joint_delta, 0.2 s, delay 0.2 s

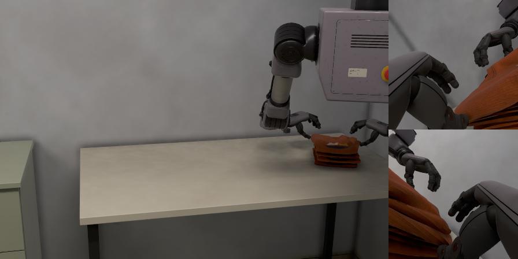R joints 26 6 61 88 -61 -88, 623 -100 89, 37 60 -71, 38 59 71, 50, tips 15 15 124, 23 79 125, 5 79 125, -14 80 121, -35 80 110. L joints 30 5 58 87 -63 -89, 636 91 103, 36 -62 -70, -35 61 -71, 45, tips 15 -17 125, 23 -77 126, 5 -77 126, -13 -77 122, -34 -78 109. Torso joints 528. Base. Camera -1541 258 730, 95 16 -28, 17 -99 1

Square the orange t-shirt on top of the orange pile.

R495492522483503519501t500500500i500500500m500500500r499501500l500501500 L506491478500505483499t500500500i500501500m500501500r500500500l500500500 B500500500
